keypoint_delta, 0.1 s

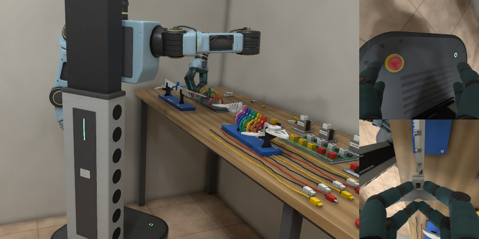R 84 298 1561, -16 93 -32, 88 28 38, 12, tips 18 -15 130, 19 13 131, -19 4 130, -19 -7 130. L -294 828 1530, 53 85 -4, 76 -49 -43, 112, tips 19 66 131, 19 -66 131, -19 -66 131, -19 66 131. Base. Camera 1173, 1 27 96, 100 -5 0

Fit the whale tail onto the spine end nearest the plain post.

R489498496528511512508501504t500508497i500487494m500488494r500512494 L500500500 B500500500
